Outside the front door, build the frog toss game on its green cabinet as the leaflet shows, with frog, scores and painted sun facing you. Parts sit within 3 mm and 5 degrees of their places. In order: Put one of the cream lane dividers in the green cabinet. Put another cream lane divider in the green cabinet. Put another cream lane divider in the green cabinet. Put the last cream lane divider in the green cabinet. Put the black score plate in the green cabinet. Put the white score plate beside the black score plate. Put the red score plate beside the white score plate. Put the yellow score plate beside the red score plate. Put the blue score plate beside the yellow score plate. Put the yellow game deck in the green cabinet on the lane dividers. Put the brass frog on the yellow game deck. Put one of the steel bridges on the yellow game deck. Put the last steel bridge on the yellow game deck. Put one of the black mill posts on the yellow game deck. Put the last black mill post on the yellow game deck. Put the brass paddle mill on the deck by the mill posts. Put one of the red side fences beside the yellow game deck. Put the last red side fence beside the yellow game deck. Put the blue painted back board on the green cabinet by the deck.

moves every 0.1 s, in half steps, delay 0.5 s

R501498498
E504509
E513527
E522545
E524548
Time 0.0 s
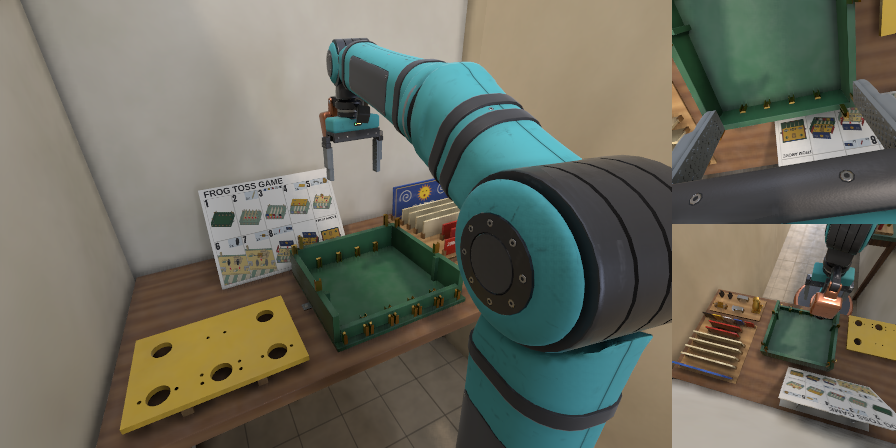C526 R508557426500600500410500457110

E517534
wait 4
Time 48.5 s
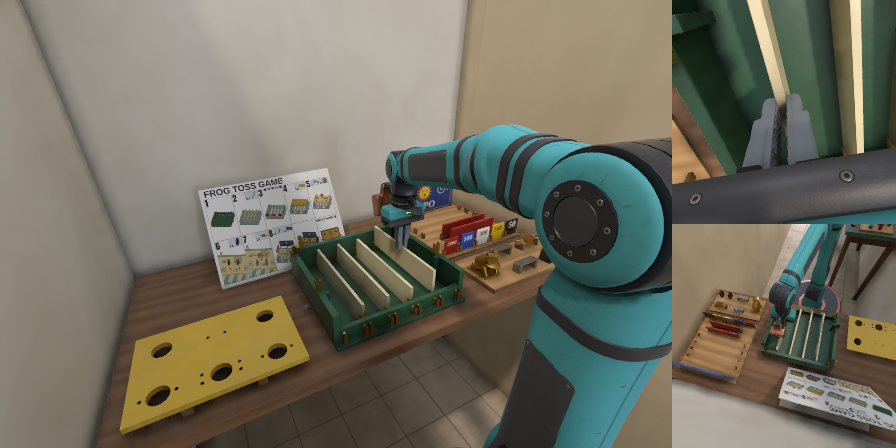C526 R540618443499600500409499459007

hold
hold
R501498498
hold
hold
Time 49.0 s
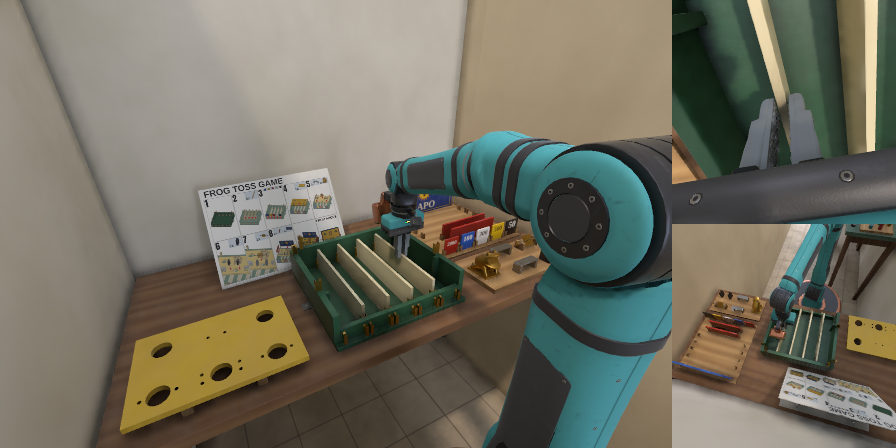C526 R540624443499600500409499459021

R501474498
R506452501500498500497
R521434507501492498500
R538436517499486497500
R562454529498474495500
R581476538497464492500
R595496543496458491500
R601502546496456491500
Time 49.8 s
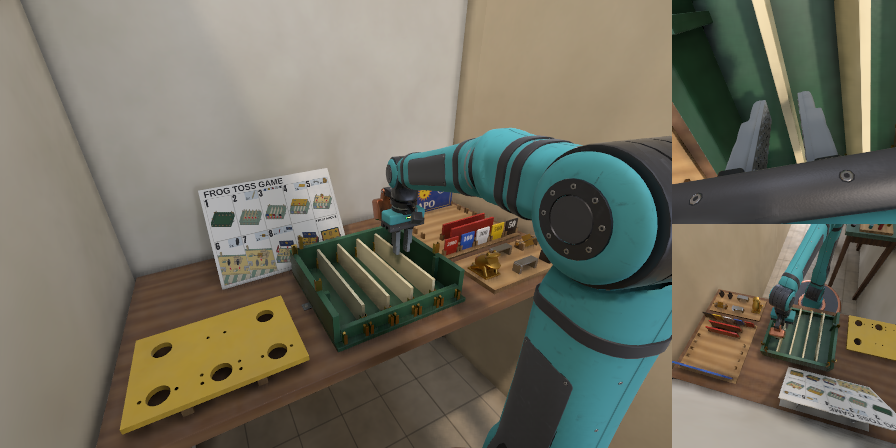C526 R541619443499600500409499459024

R603506546497456490500
R603506548498456490500
R602508547498456490500
R604508547498456489500
R602506547499456488500
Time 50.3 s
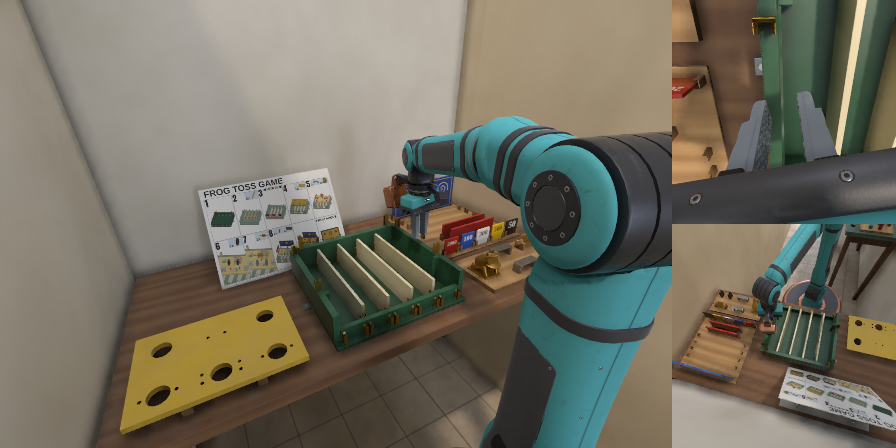C526 R557612450504600498422502438024

R603506549498456489500
R602506550499456489500
R603506548497456490500
R603506547498456490500
R602506549499456490500
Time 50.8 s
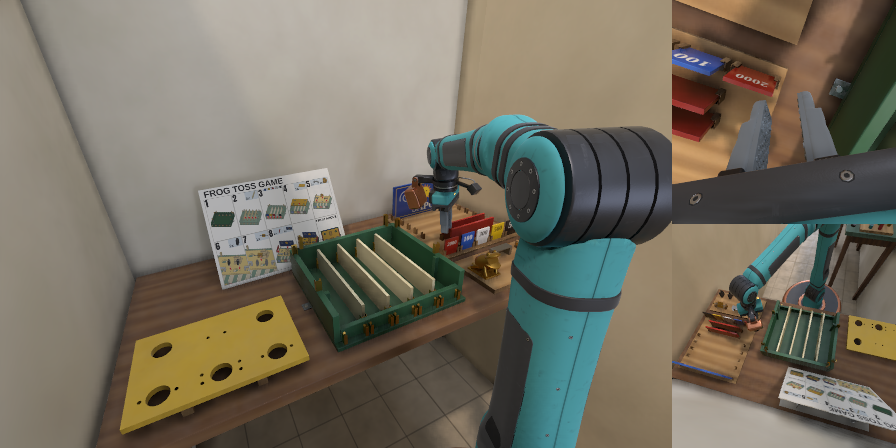C526 R580615462511599498448504415024

R603506549500456490500
R602506550498456490500
R601506548499456490500
R601506549498456488500
R600504548499456488500
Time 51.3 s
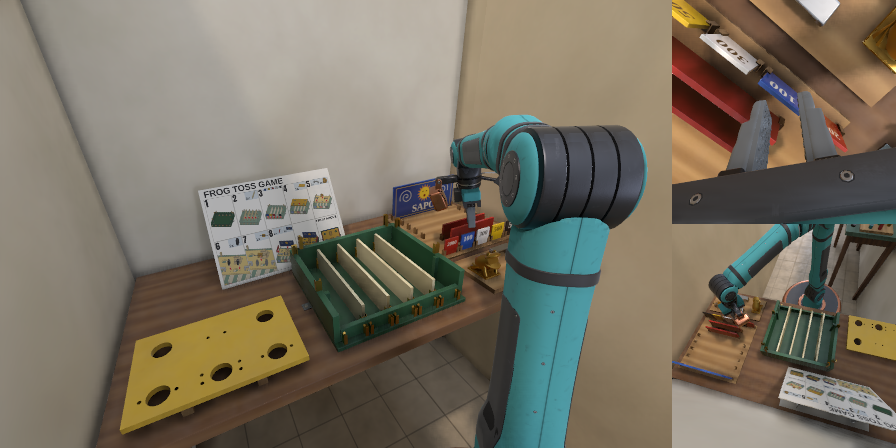C526 R603616473517598501480505402024

R597504549499458490500
R589504545499462492500
R575502538500468492500
R553502525500476494500
R533500514500486496500
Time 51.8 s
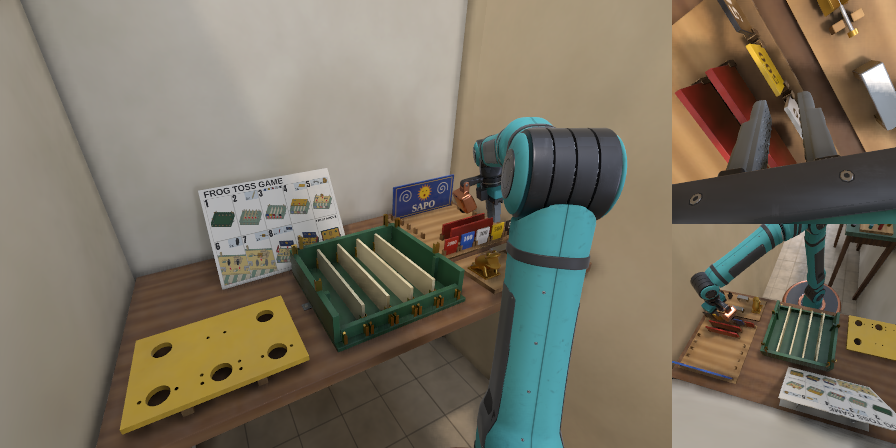C526 R626618485523597507515503401024

R515498506
R504496502501498498500
hold
hold
hold
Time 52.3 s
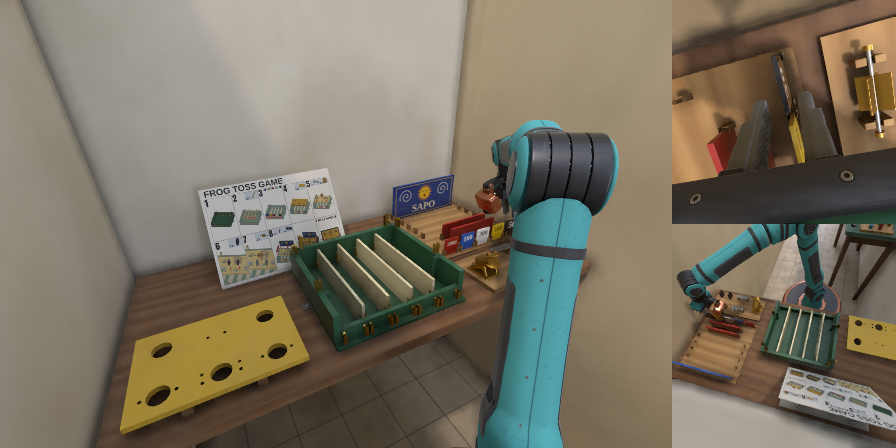C526 R644620493526596512540501408024

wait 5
R499514497
R498534499
R498548499500498500500
R499546497
R499528497
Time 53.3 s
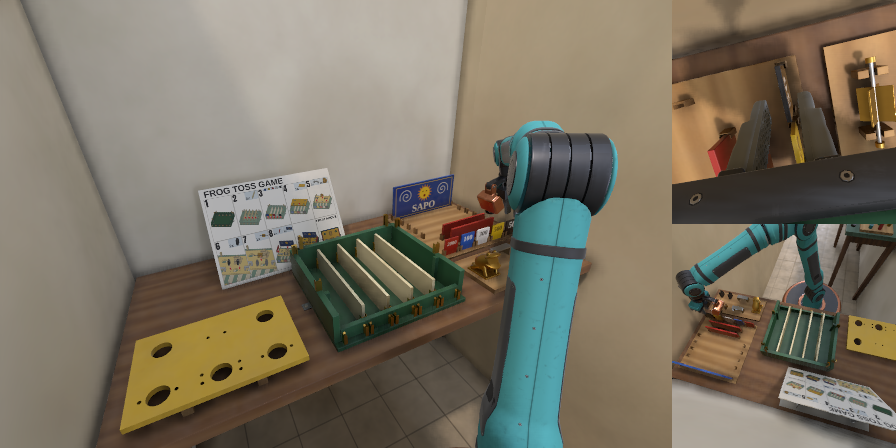C526 R645620494527596512541500409024

hold
hold
R499498497500500500476
hold
hold
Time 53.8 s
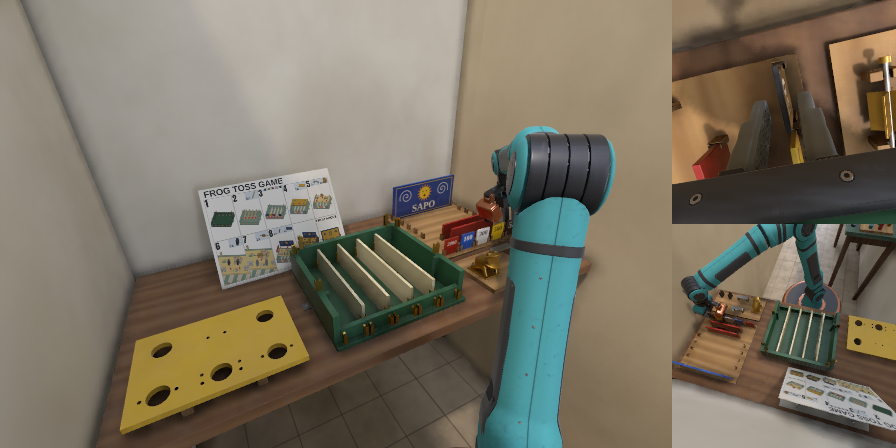C526 R645628494526596512542500409024

hold
hold
hold
R499474497
R499450497
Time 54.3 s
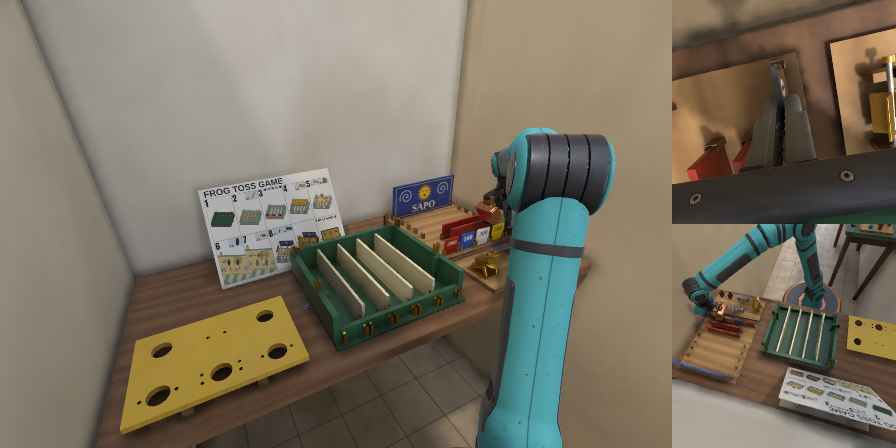C526 R645629494526596512542500409004

R496424494
R494414493
R487408485
R480410477
R467416463
R453424450
R437436431
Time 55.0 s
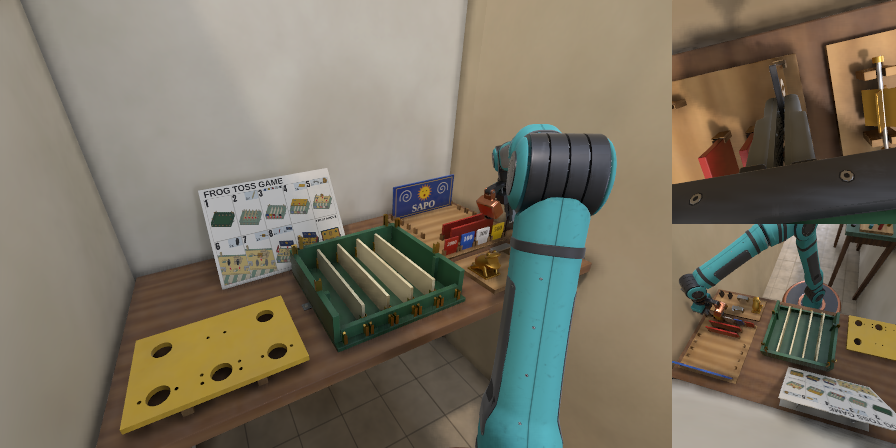C526 R645623494526596512542500409004

R424450416
R415468408
R412478404
R412486404
R413488403
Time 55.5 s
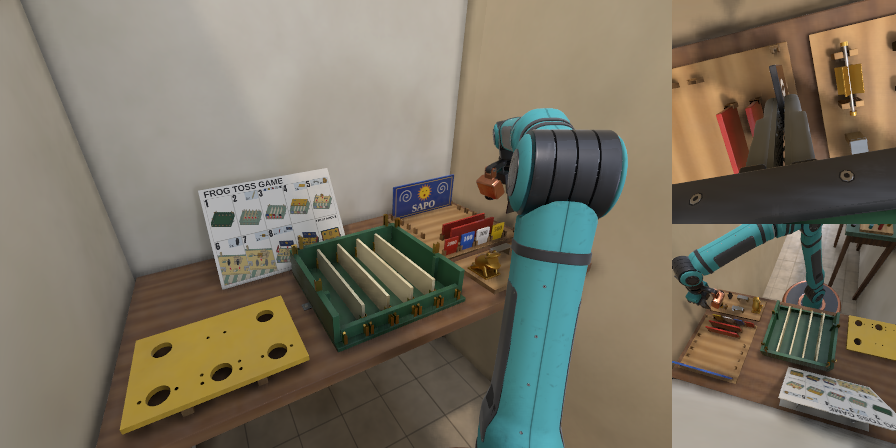C526 R639604488526596512542500409004

R411488402
R410486404
R410486403
R412486404
R410488404
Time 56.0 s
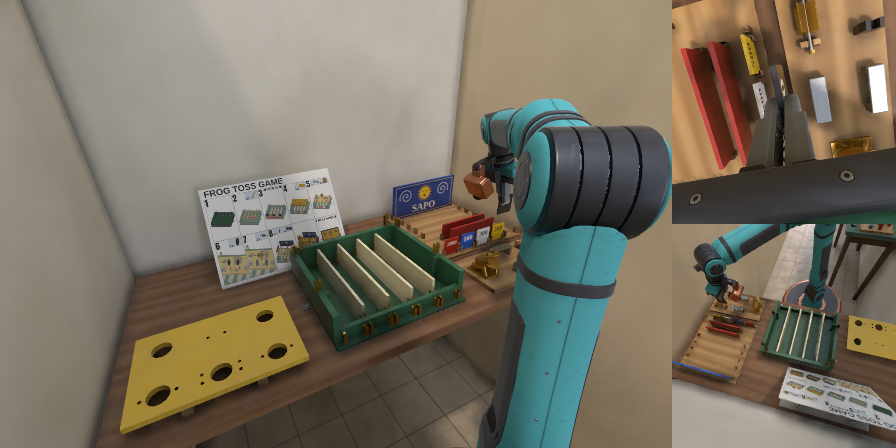C526 R621597469527595513542500409004

R410488404
R410488404499502502500
R412488404
R413494403
R414504404
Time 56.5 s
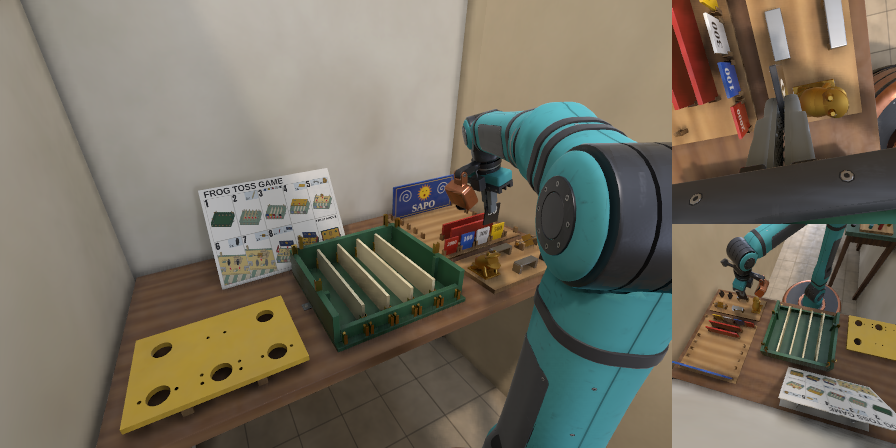C526 R601594448527595513542500409004

R418524410
R426542421
R441560436
R456572452
R472584470
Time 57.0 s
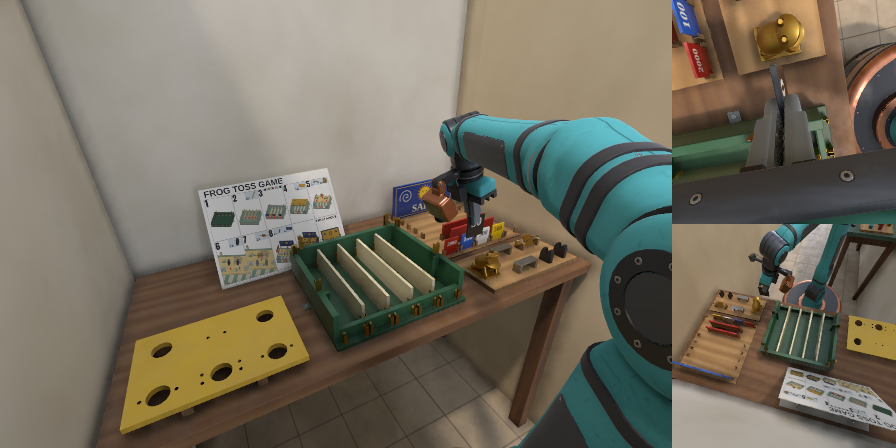C526 R581592426527595513541500409004

R482586481
R492576490
R495560496
R499534497
hold
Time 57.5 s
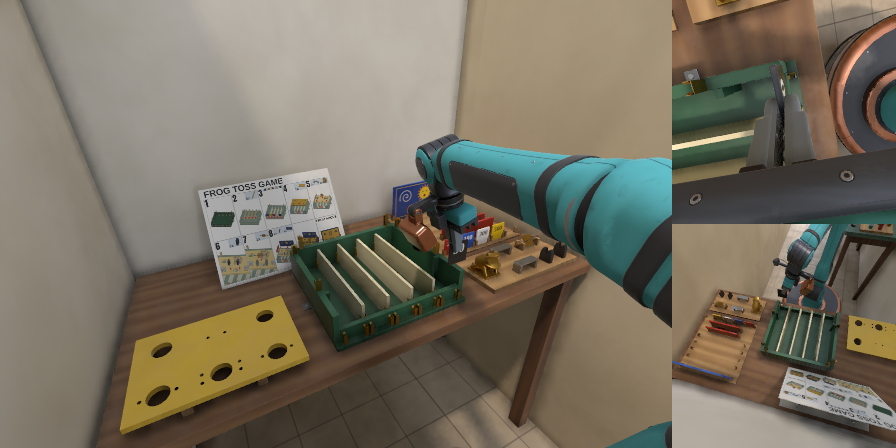C526 R565603410527595512541500409004

R501500498
hold
hold
hold
hold
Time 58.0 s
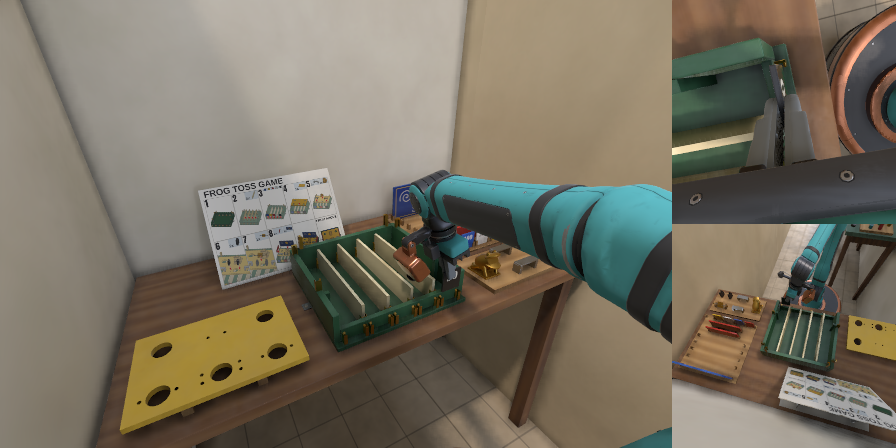C526 R563619407527596512541500409004

R503498499
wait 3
R500508500
R498516499499500497500
R499522497
R501522498
R502528496
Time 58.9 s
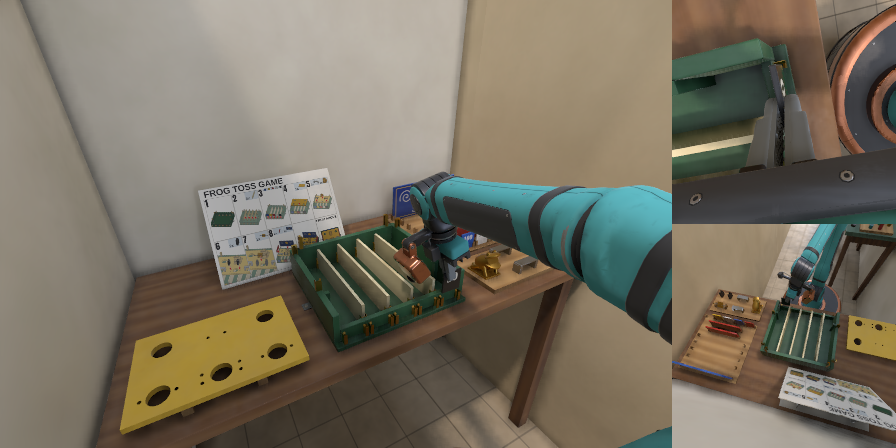C526 R563619407526596512541500409004

R501534498
R501530498
R501520498500500500520
R501508498
hold
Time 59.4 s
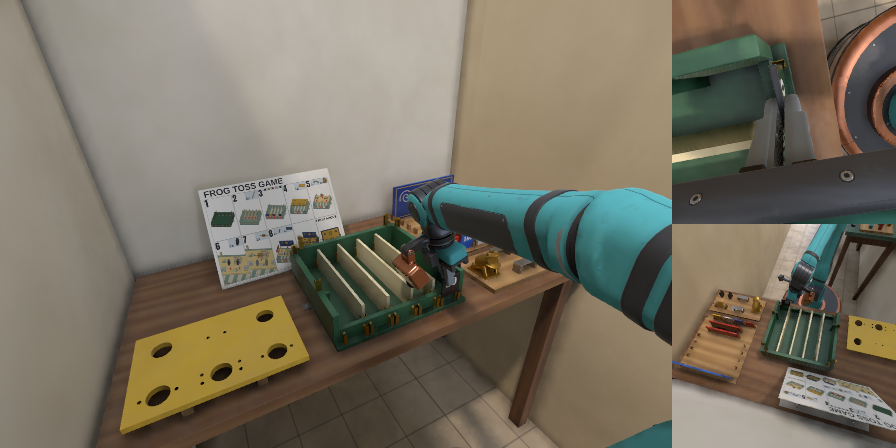C526 R563623407528595512541499409004

hold
hold
hold
R501476498
R502454501
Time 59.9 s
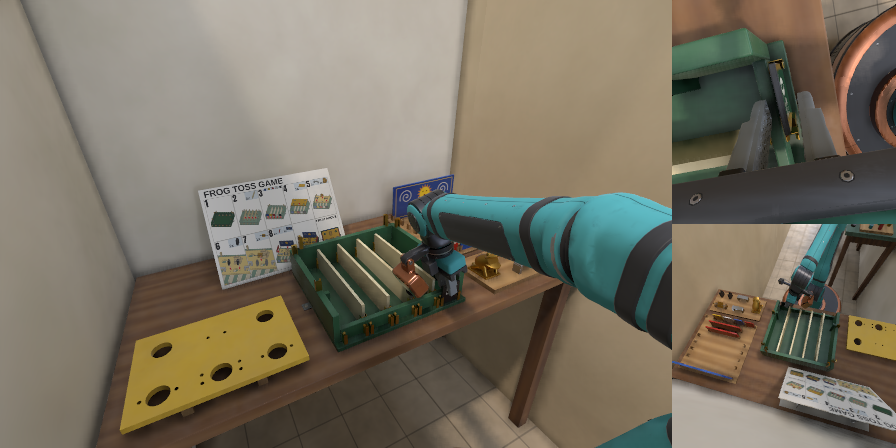C526 R563629407528595512541499409024

R508428510501500503500
R518422523
R537434550498500505500
R555458573497500507500
R566484591495500511500
R571496596496500509500
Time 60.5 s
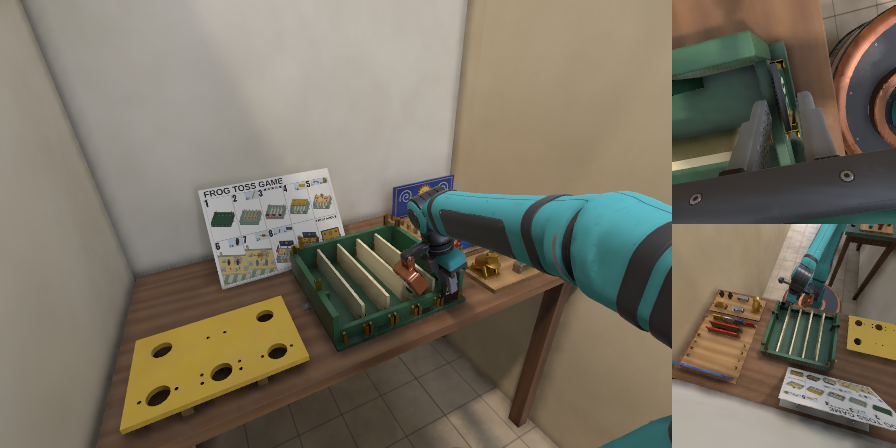C526 R563625407528595512541499409024

R571502596496500509500
R571502596496500509500
R571502596496500509500
R571502596496500509500
R571502596496500509500
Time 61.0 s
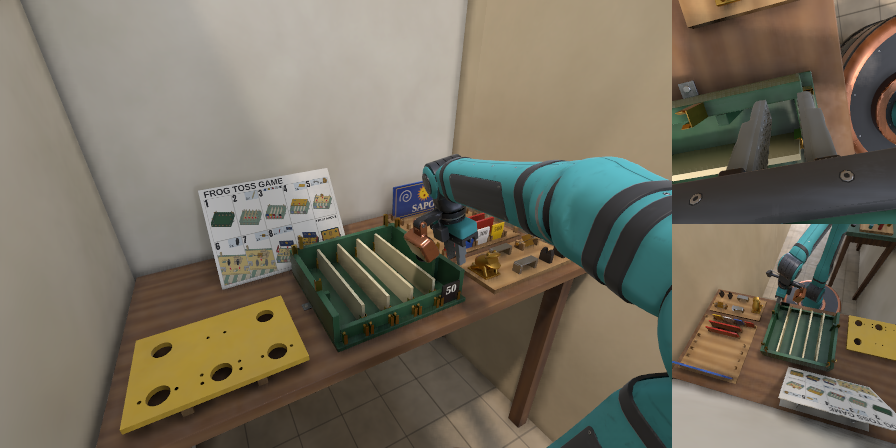C526 R572613419522597510541500409024

R571502596498500510500
R571502596498500510500
R569502595496500509500
R569500595496500509500
R569502595496500509500
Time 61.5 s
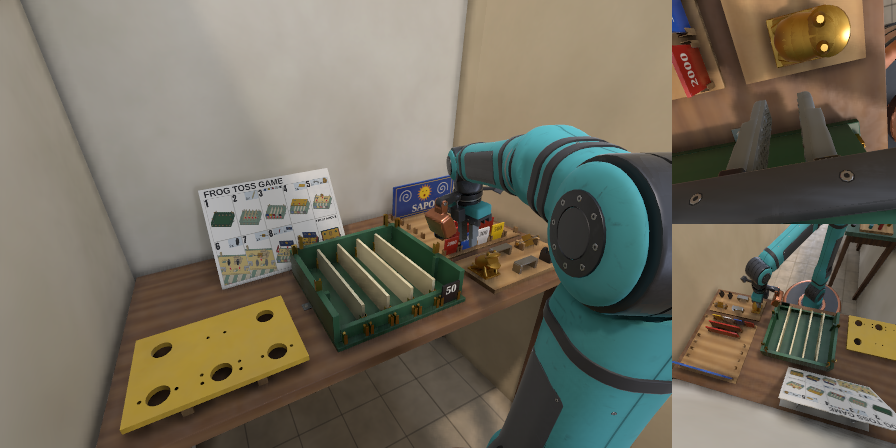C526 R587614442514599506541500409024

R566504592498500510500
R562510585499500508500
R544520562498500505500
R526530534499500502500
R508524510
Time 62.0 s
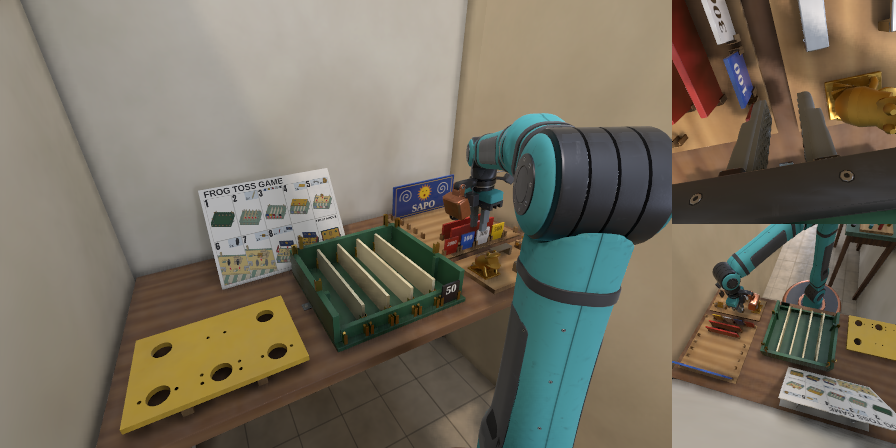C526 R603615464506600502541500409024

hold
hold
hold
hold
hold
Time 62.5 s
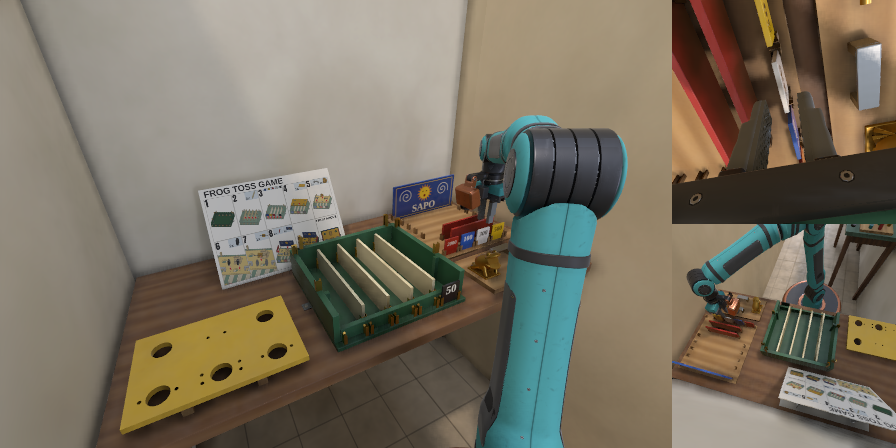C526 R616619481500600499541500409024

hold
R497496497
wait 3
R499516497
R498536499
R498550499
R500546500
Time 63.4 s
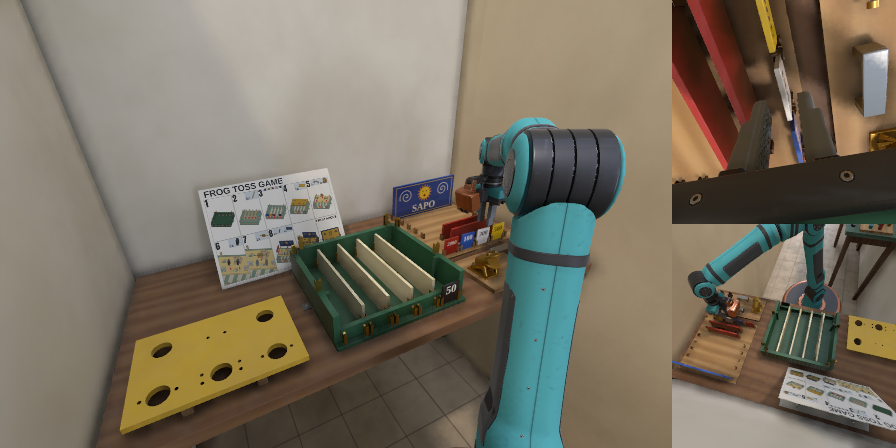C526 R616620481500600500541500409024

R499528497
hold
hold
R499496497500500500476
hold
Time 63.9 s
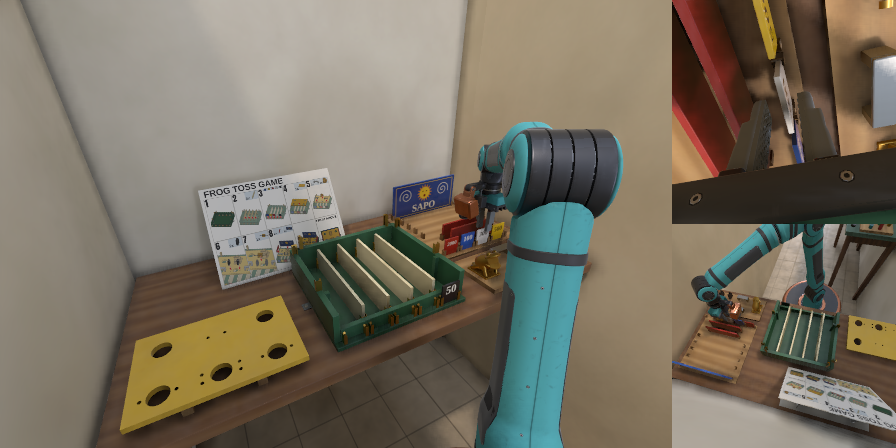C526 R615627481500600500541500409024

hold
hold
hold
R499498497
hold
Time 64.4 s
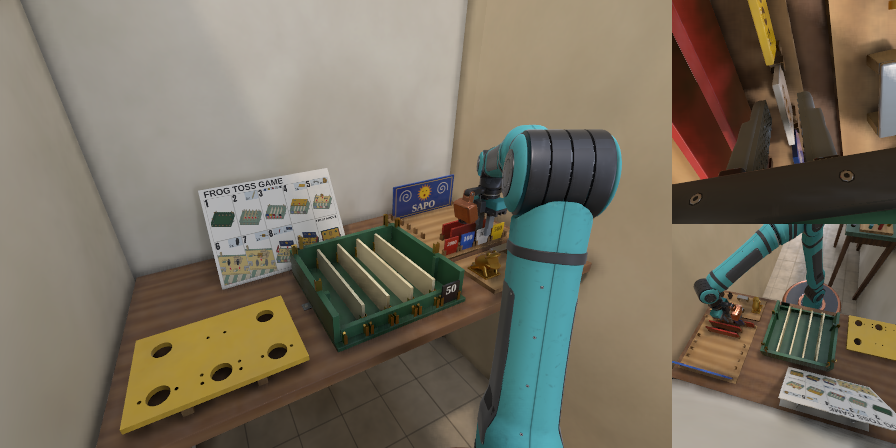C526 R615630481500600500541500409014

hold
R499474497
R499450497
R498424495
R493414490
R485410480
R473414468
R457426445
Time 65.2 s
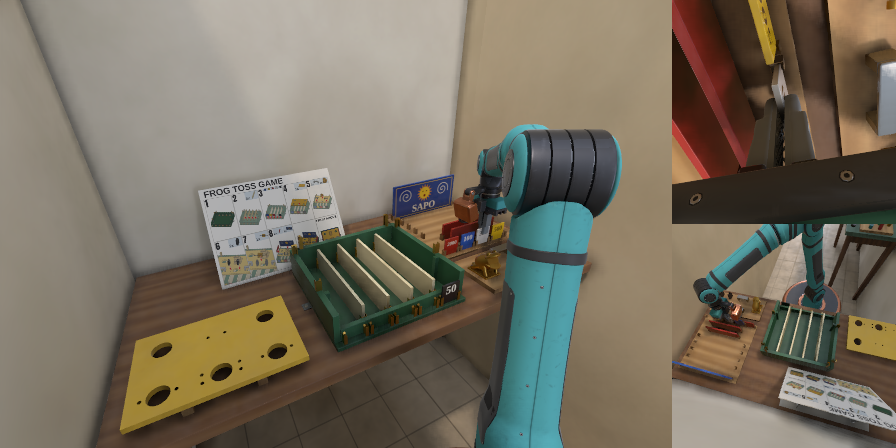C526 R615628481500600500541500409004

R441442427
R427464410
R419482402
R416494396
R416498396
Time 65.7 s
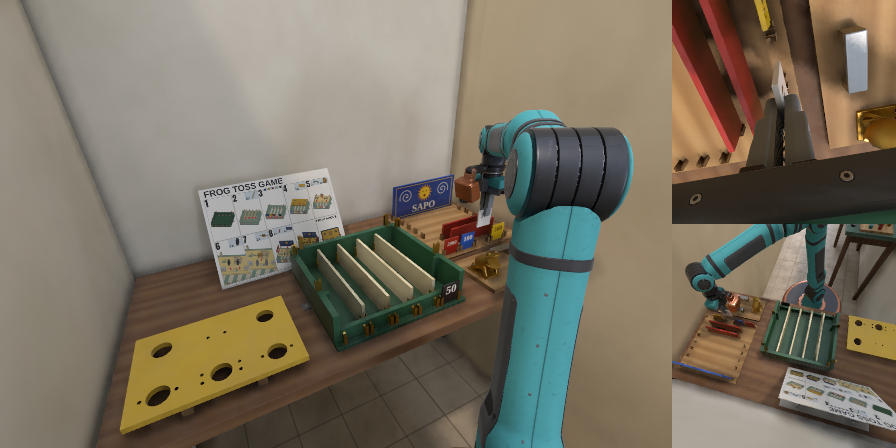C526 R612609477500600500541500409004

R416500396
R416502396
R416502396
R416500396
R415500398
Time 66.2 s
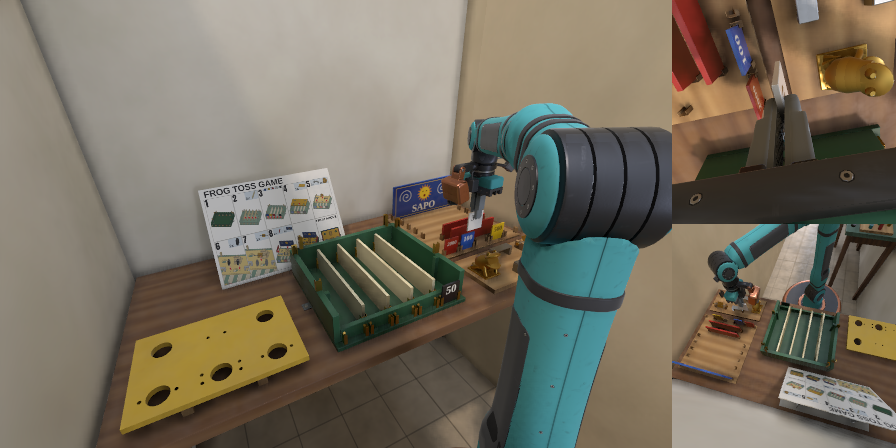C526 R596604457501600500541500409004

R415500398
R415500398
R417500397
R417506397
R421516403
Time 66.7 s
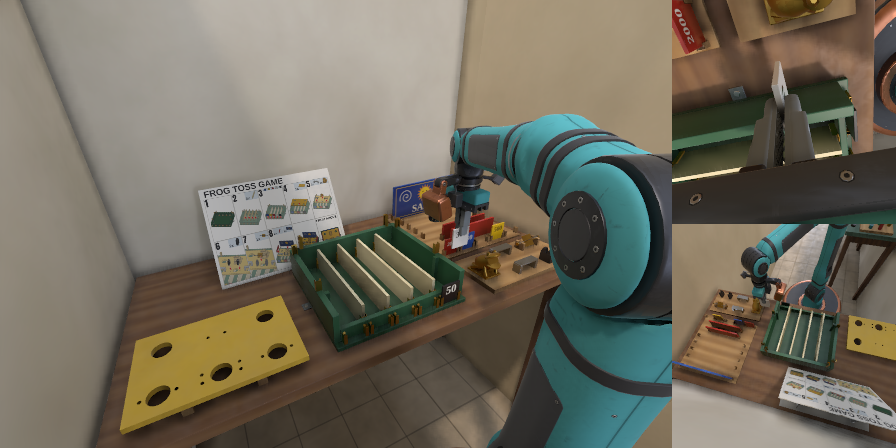C526 R577605434501600500541500409004

R433540419
R452560441
R472566465
R488558483
R496536494
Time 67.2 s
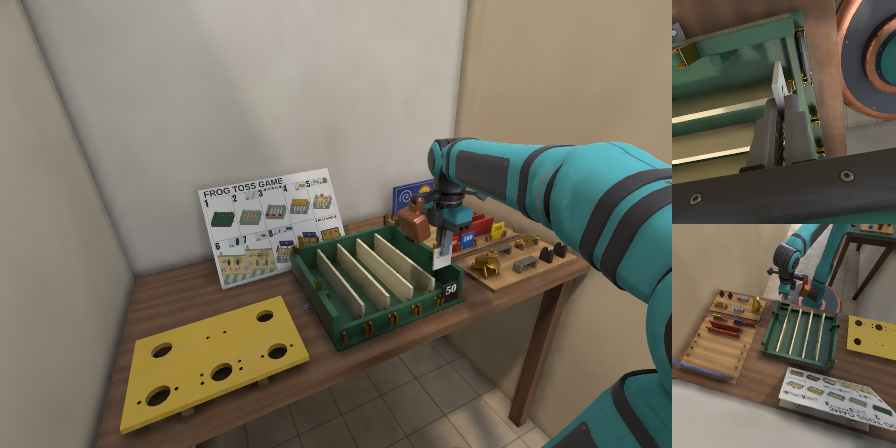C526 R558606411501600500541500409004

hold
hold
hold
hold
hold
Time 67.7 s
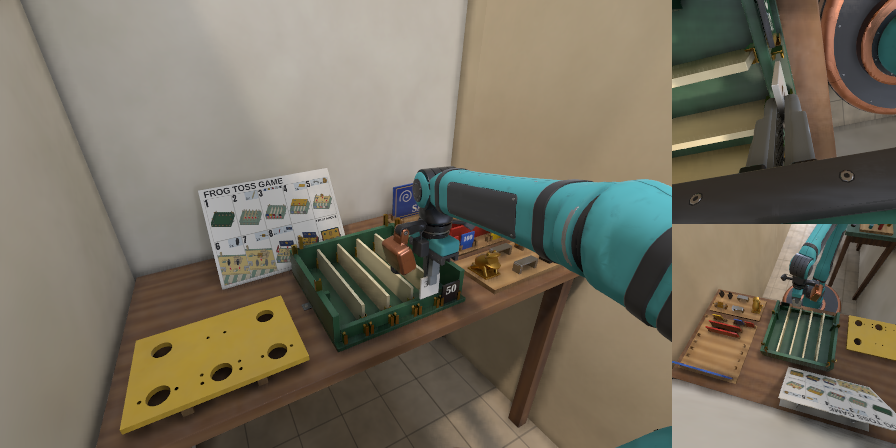C526 R549618401500600500541500409004

hold
R503500499
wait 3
R501504498
R501512498501500503500
R500518500
R500520500
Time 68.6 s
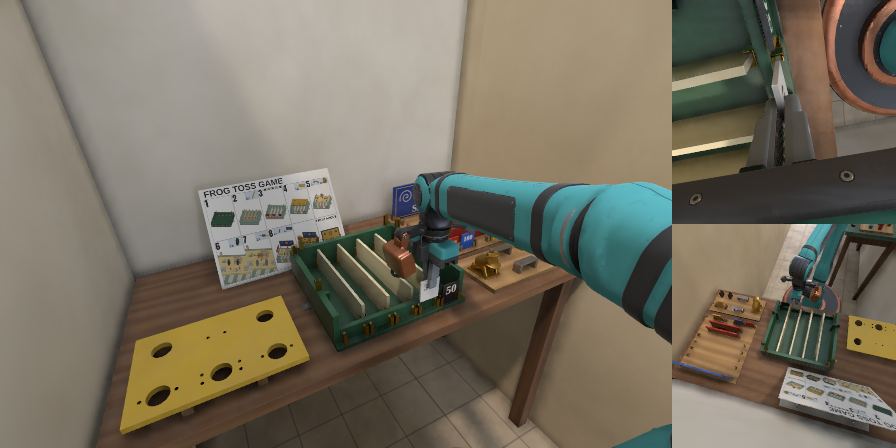C526 R549620401500600500541500409004

R500528500
R501536498
R501532498
R501520498500500500520
hold
hold
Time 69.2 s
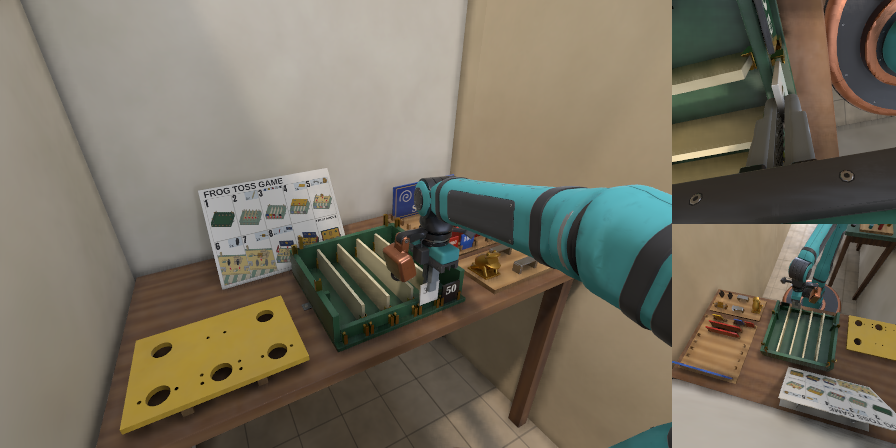C526 R549623401499600500541501409004

hold
hold
hold
hold
hold
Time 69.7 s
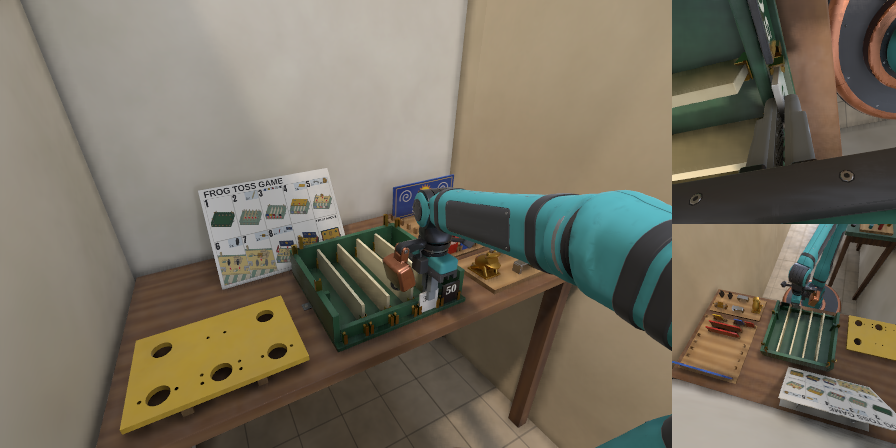C526 R549629401499600500541500409004

hold
R501476498
R503452499
R504424506
R510410518
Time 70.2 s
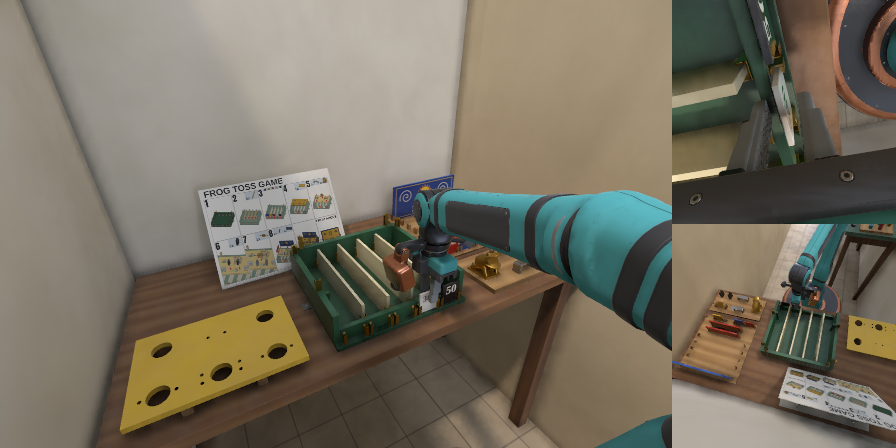C526 R549629401499600500541500409024

R522412539
R535426562
R549452586
R557476603
R562494610
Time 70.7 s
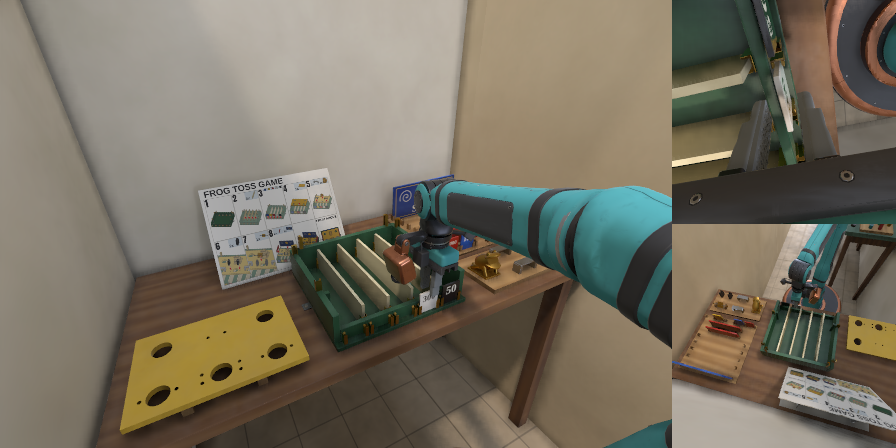C526 R550622402499600500541501409024

R563502612
R561504611
R561504611
R561502611
R562504610
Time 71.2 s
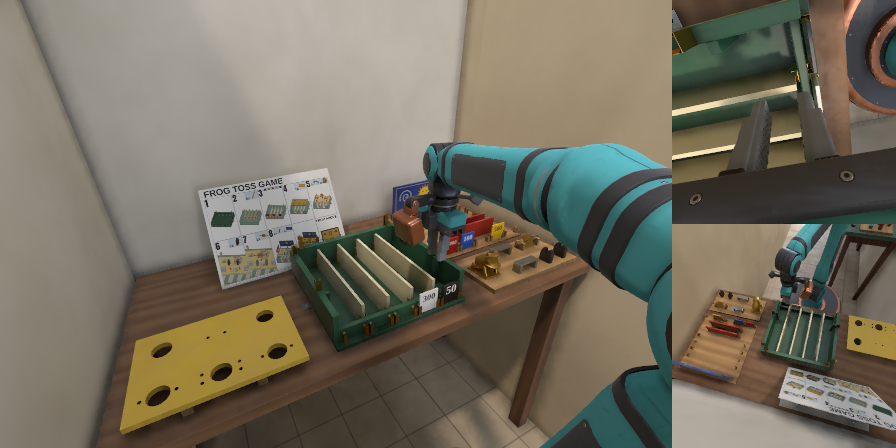C526 R557608416499600500541500409024

R562504610502500496500
R560510606
R552526594
R541546574
R524556544
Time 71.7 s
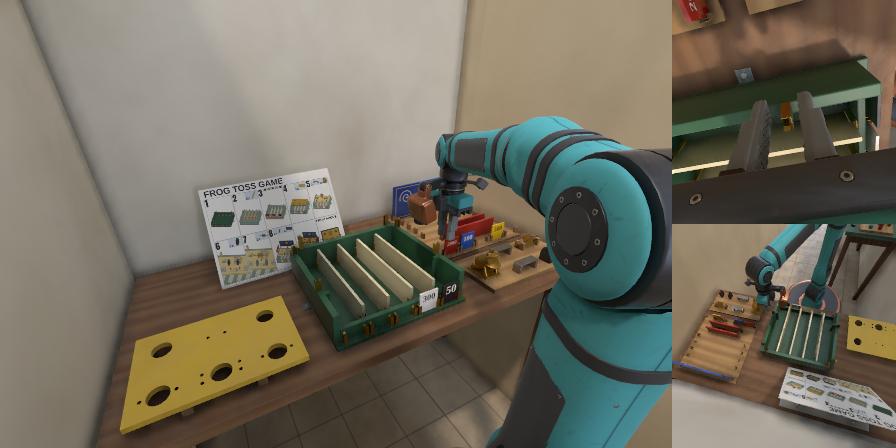C526 R571608442499600500541500409024

R511552520
R502532505
hold
R499502497
hold
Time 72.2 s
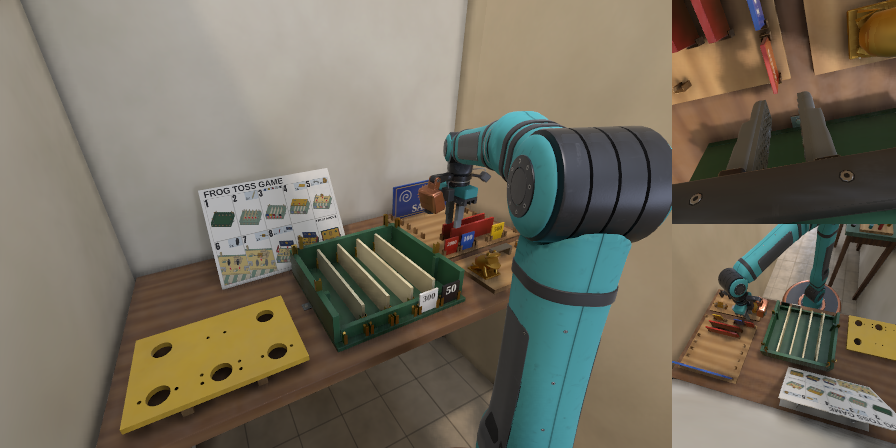C526 R584613464500600500541500409024

hold
hold
hold
hold
R497496497
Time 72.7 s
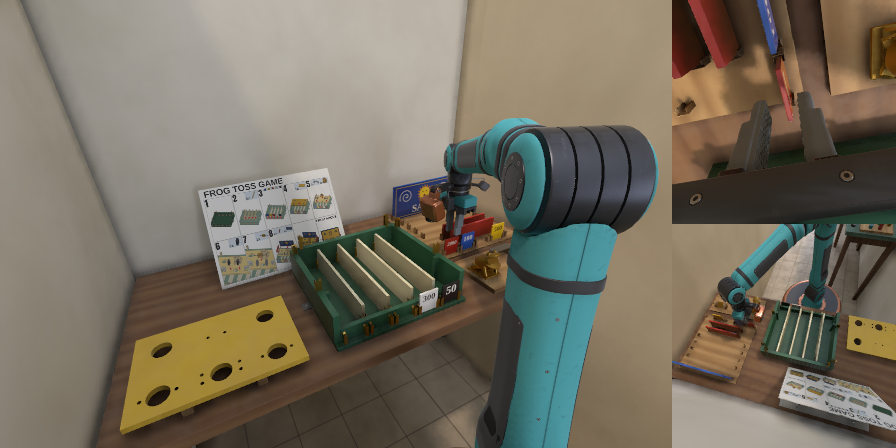C526 R585620467500600500541500409024

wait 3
R499516497
R499536497
R499550497500502500500
R500546500
R499528497
R499510497
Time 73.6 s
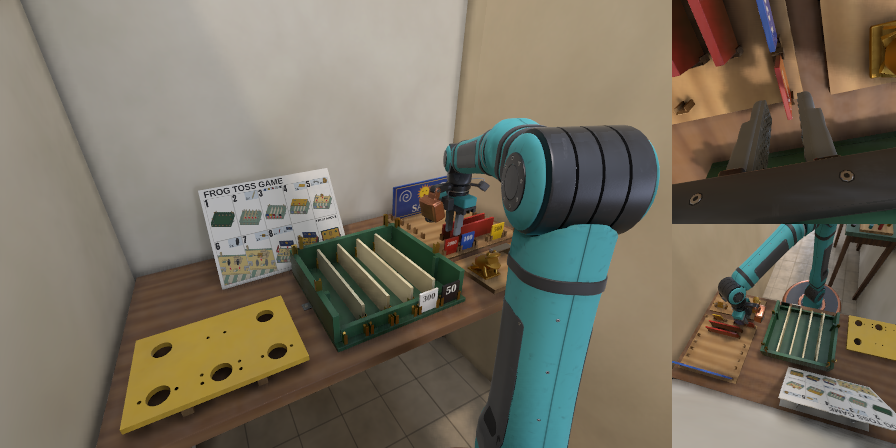C526 R585620467500600500541500409024

hold
R499498497500500500476
hold
hold
hold
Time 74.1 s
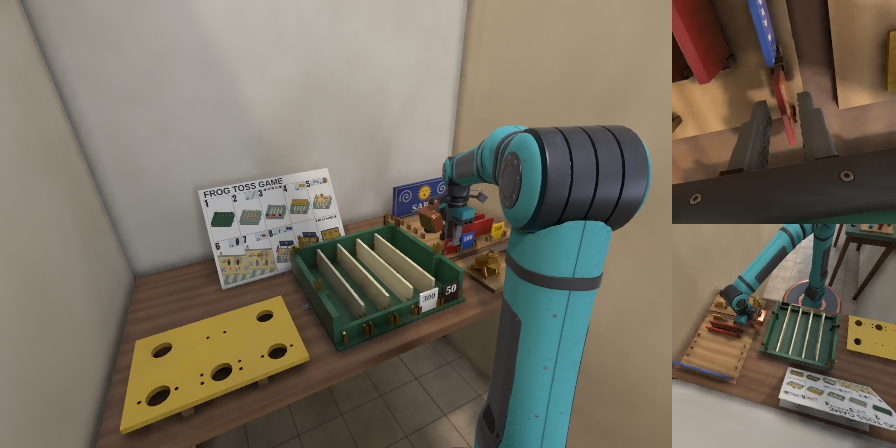C526 R585630467500600500541500409024

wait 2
R499476497
R499452497
R498426495
R496414494
R492410488
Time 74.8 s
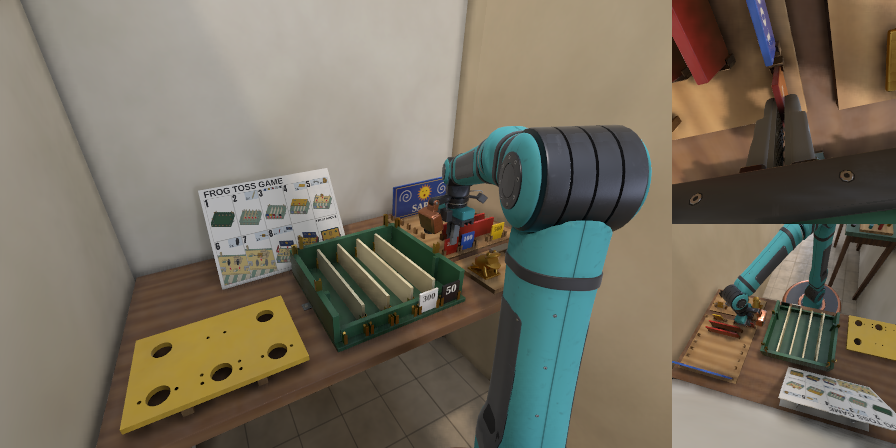C526 R585630467500600500541500409004

R487410481
R479414469
R471422457
R458432437
R444446418
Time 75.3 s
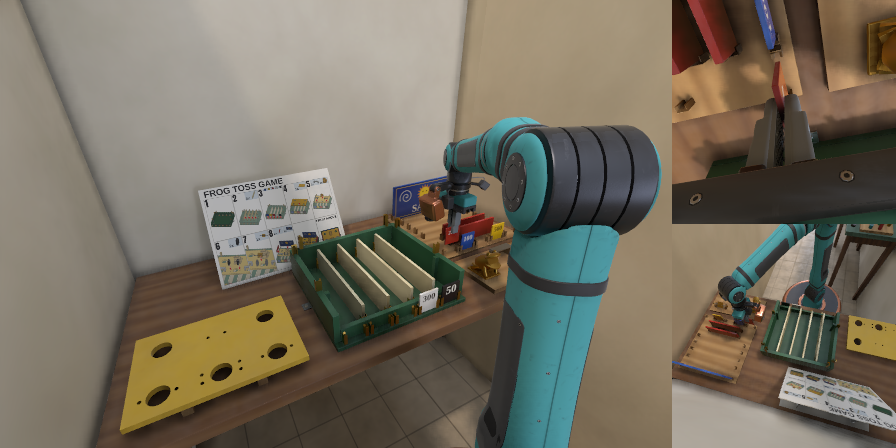C526 R585617467500600500541500409004

R434464403
R428482396
R427498393
R425506392
R425510392
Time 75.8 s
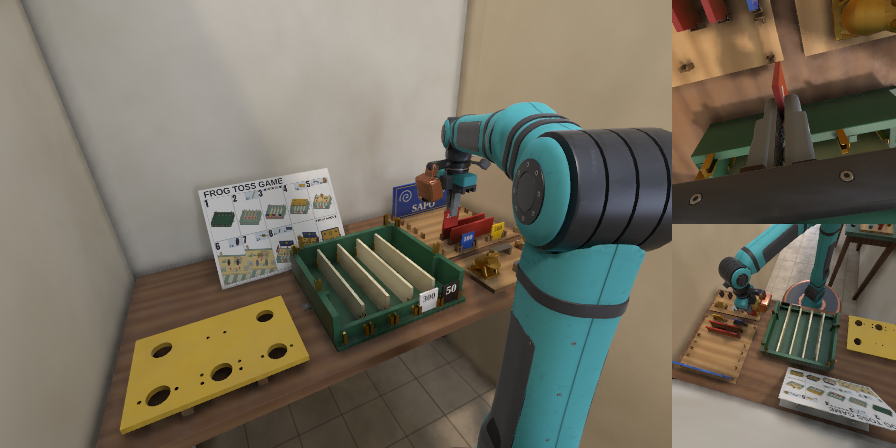C526 R578600458500600500541500409004

R425510392499498502500
R427510393
R427510393
R428512393
R427516394
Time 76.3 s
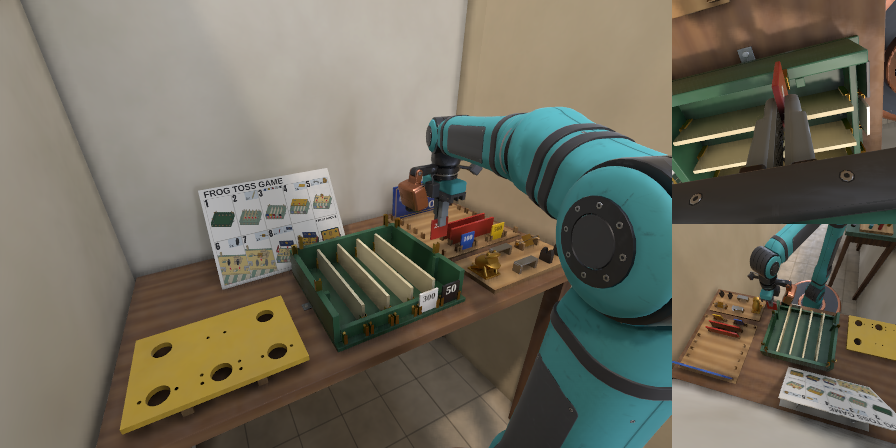C526 R562598435501600500541500409004

R431528401
R439544411
R454564431
R469574453
R483572475
